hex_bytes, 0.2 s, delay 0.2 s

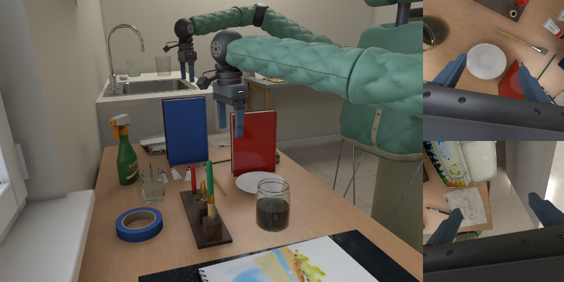R -115 171 1394, 0 100 0, -38 0 93, 110. L 42 236 795, 1 100 0, -42 0 91, 85. Base. Camera 439, -1 32 95, 100 4 0

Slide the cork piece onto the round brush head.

80280480480080080000085483C84F7D87B84CE74F800800800
